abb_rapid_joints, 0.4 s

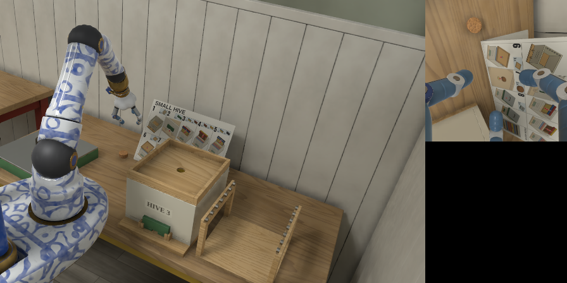R joints -26 35 1 96 -20 27 75, 605 232 976, 42 4 -91, 77 -54 33, 62, tips 0 -39 147, 34 19 147, -34 20 146. Torso joints 572. Base. Camera -468 -742 1714, 77 41 -49, 53 -84 14
MoveAbsJ [-26.3,35.1,0.6,95.6,-20.0,27.3,75.2], vmax, fine, tool0;
g_MoveTo 62.2;
Set_thumb [0.0,-39.2,146.9];
Set_index [33.9,19.3,146.7];
Set_middle [-33.8,19.6,146.4];
Set_torso [572.4];
Set_base [0.0,0.0,0.0];

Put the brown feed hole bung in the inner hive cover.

MoveAbsJ [-26.5,57.0,4.5,61.0,-11.5,50.9,76.7], vmax, fine, tool0;
g_MoveTo 62.1;
Set_index [33.4,19.6,147.3];
Set_middle [-34.2,19.3,147.1];
